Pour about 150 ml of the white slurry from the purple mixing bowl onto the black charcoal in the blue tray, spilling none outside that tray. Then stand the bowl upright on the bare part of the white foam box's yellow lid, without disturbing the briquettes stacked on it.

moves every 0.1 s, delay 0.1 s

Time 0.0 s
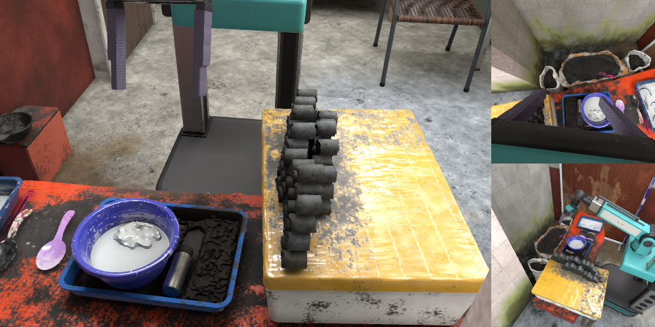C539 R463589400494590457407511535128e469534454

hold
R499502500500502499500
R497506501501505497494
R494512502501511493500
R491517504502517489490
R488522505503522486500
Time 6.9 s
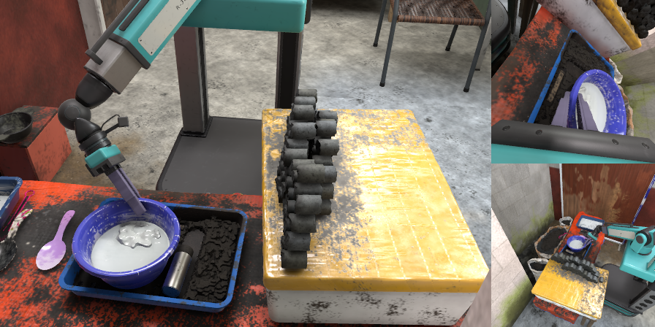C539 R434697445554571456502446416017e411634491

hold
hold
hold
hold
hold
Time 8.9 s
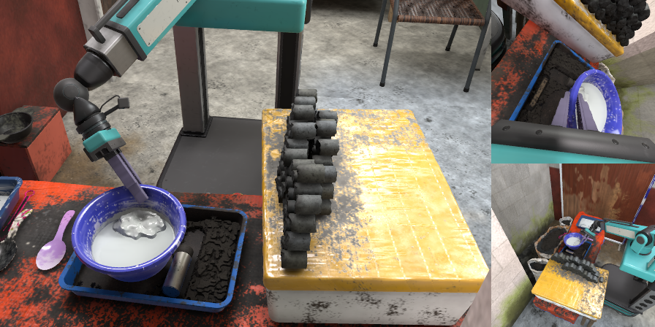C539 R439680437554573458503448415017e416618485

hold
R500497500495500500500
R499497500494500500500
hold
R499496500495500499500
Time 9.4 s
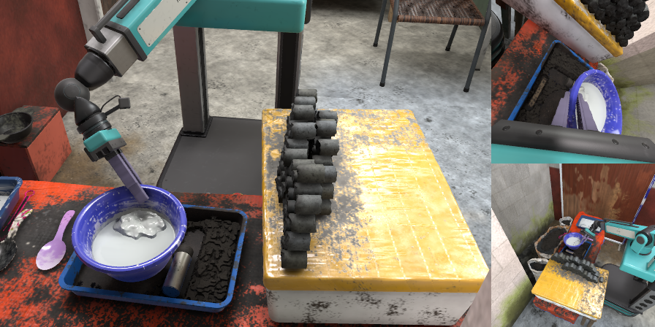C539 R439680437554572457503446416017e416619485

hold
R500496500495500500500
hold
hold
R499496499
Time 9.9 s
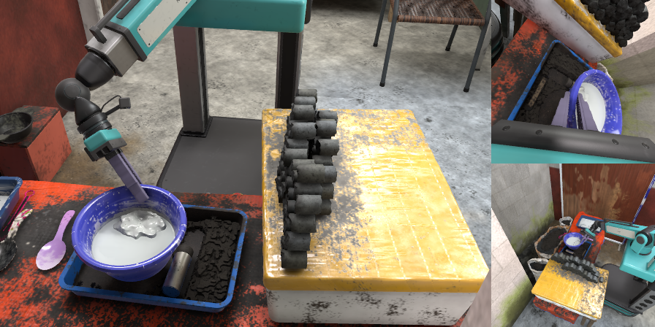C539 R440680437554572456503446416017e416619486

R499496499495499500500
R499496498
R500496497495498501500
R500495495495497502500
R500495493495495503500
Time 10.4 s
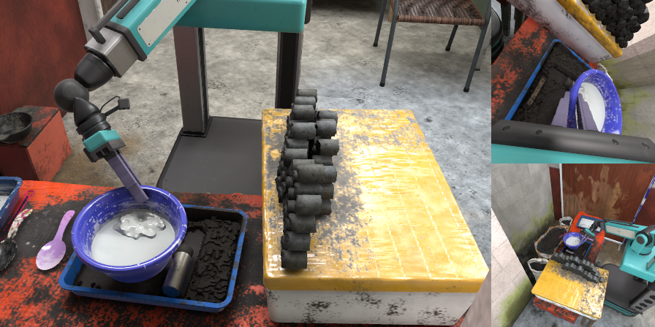C539 R439680436554572457508445417017e416619484

R499495491494494503500
R499495490494493503500
R499494489494493504500
R499494488494493504500
R499495488493493504500
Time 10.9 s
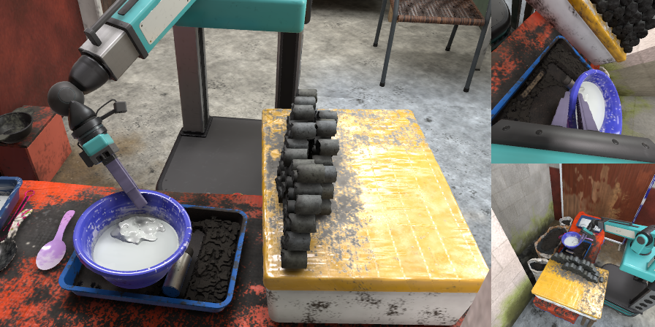C539 R439679431554575462521444420017e415617476

R499495489493493504500
R499494488494493504500
R499494488494492504500
R499494488494492504500
R499494489493493503500
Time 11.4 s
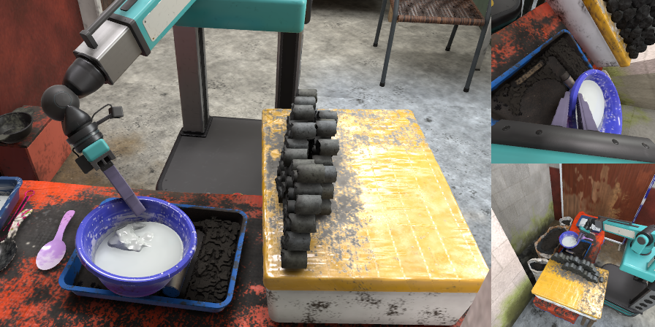C539 R439678424552579467539444427017e415614468

R499494490493494504500
R499494491493494505500
R500494493494496505500
R500494495493497505500
R500494498493498506500
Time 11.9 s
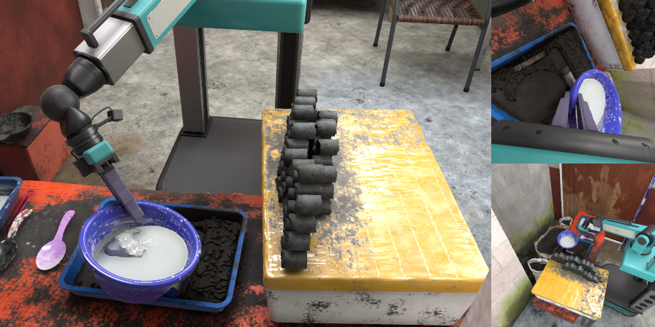C539 R438677421545583467551445434017e419611464

R500494499493499506500
R501494500493500504500
R500494500494500503500
R500495500495500502500
R500495500495500501500
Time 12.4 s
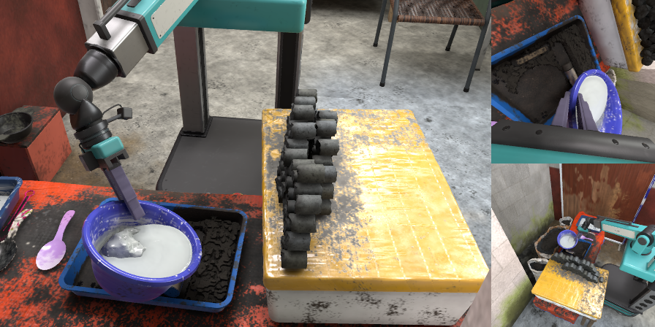C539 R439676421537585464557448436017e424608467

R500496500495500500500
hold
R500496499496500499500
hold
hold
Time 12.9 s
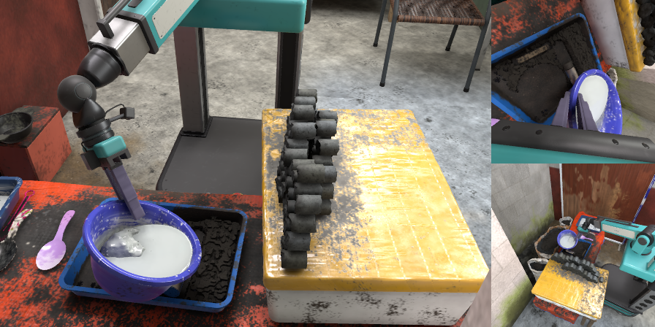C539 R438676421536586463557448436016e425608467

hold
hold
R501495500
hold
R501495499
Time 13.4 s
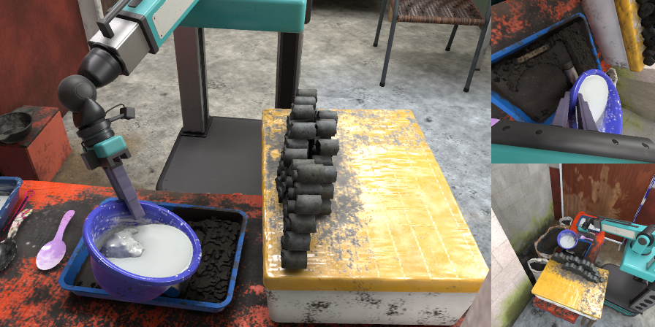C539 R439676421536586463557448436016e425608467

R501495499
hold
hold
hold
hold
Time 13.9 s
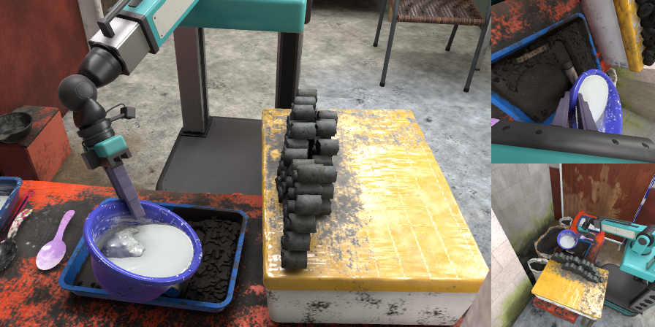C539 R439676420536586463557448436016e426608467

hold
hold
hold
hold
R500495500496500499500
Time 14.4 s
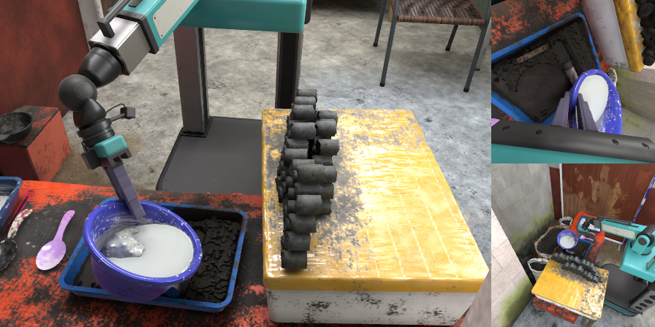C539 R439676420536586463557448436016e425608467

R500495501495501500500
hold
R501496500495500500500
R501496500495500501500
R501495500495500502500
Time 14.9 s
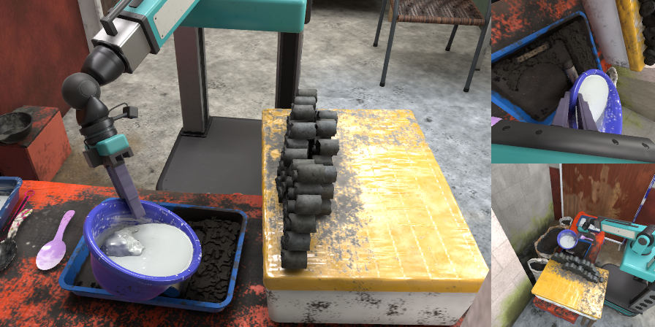C539 R439676421532586461559449437016e428608469

R501495500495500502500
R501495500494499502500
R501496500494499502500
R501495500495500501500
R501496500495500501500
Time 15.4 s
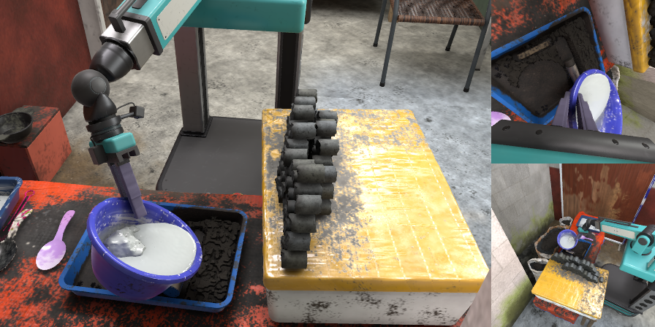C539 R439676421527587459562451438016e431607471

R501496500495500501500
R501496501495500501500
R501495500495500501500
hold
hold
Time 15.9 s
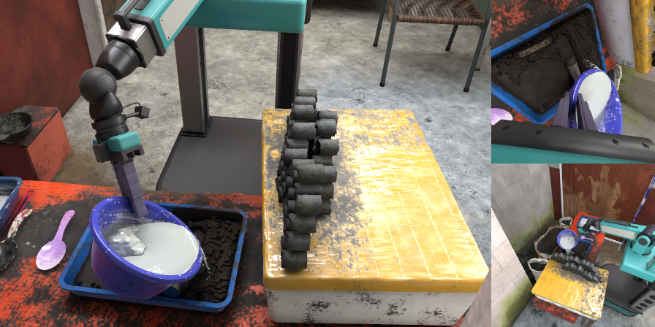C539 R440676421524587457564452439016e434606472

hold
hold
hold
hold
hold
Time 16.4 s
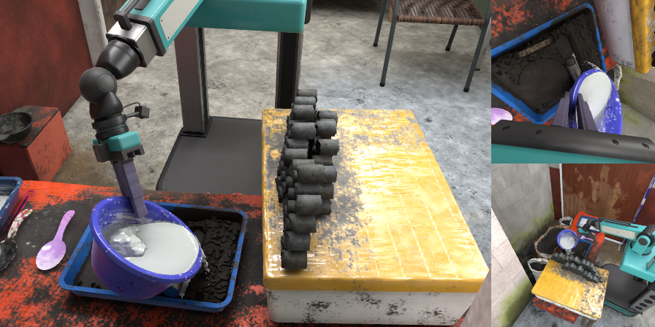C539 R439676421524587457564452439016e434606472

R500496501497500499500
hold
R501496500
R501496499496500499500
hold
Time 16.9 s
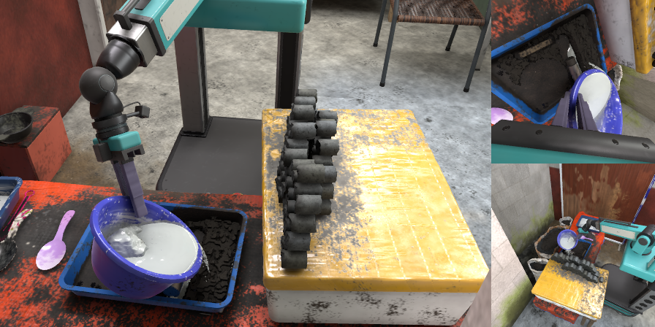C539 R440676421523587457564453439016e434606472

hold
hold
hold
hold
hold
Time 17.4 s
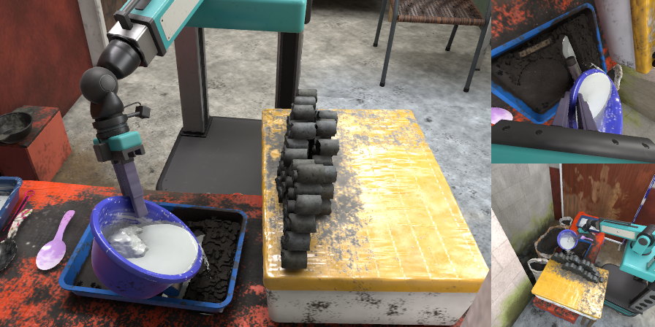C539 R440676421523587457564453439016e434606472

hold
R500496500497500498500
R500497500497500497500
R500497500498500496500
R500496500498500496500
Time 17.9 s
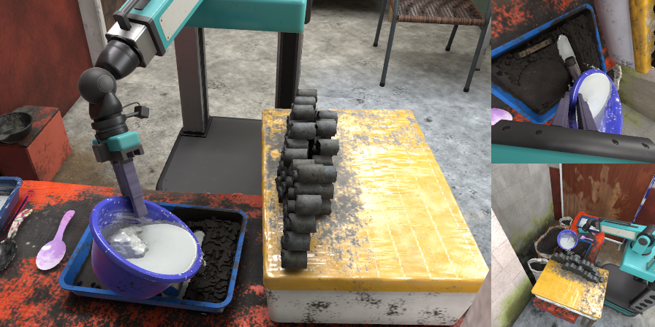C539 R439676421525587457563452439016e433607472

R499496499498500495500
R499496499498500494500
R499496499499500494500
R499496499499500495500
hold
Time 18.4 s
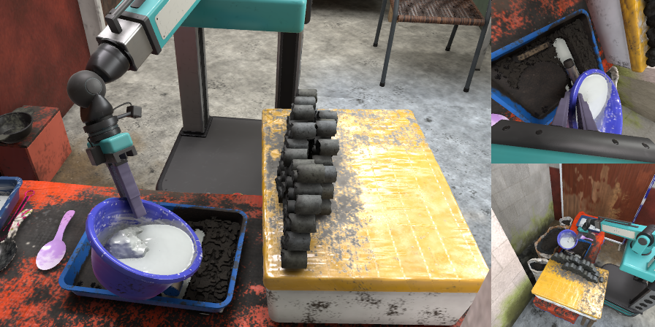C539 R439676421532586461559449437016e428607469

R500497500497500497500
hold
hold
hold
hold
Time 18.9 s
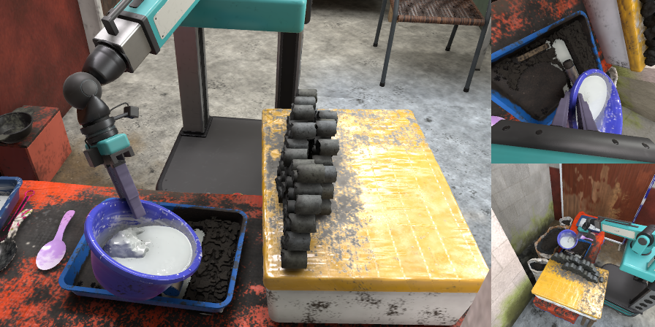C539 R439676421533586461559449437016e427608469

hold
hold
hold
hold
hold
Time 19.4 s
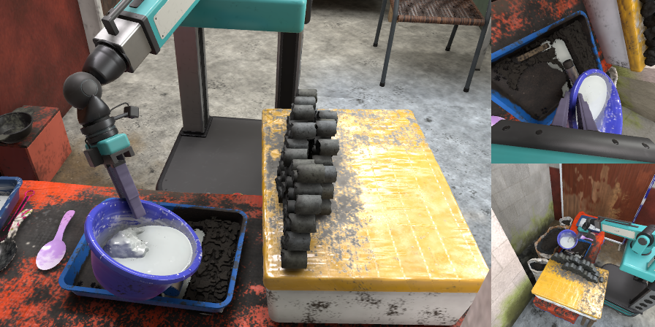C539 R439676421533586461559449437016e427608469

hold
hold
hold
hold
hold
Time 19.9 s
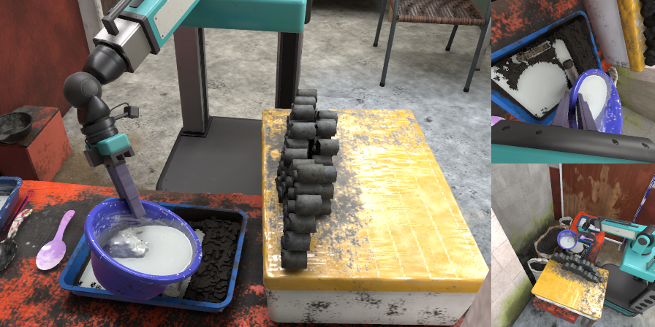C539 R439676421533586461559449437016e427608469

hold
hold
hold
hold
hold
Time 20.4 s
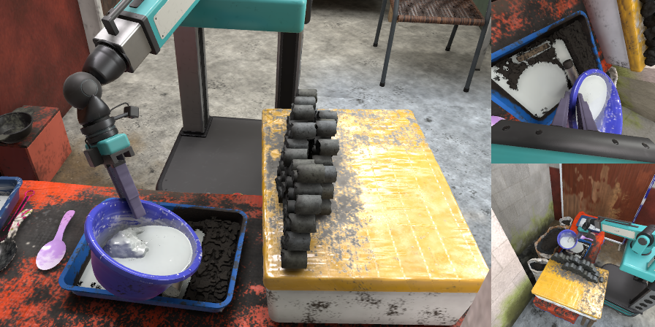C539 R439676421533586461559449437016e427608469

hold
hold
hold
hold
hold
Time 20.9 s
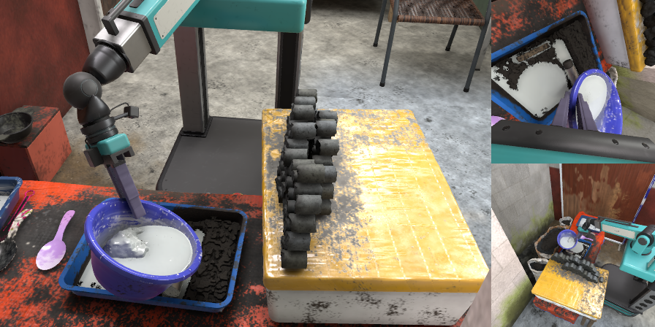C539 R439676421533586461559449437016e427608469

hold
hold
hold
hold
hold
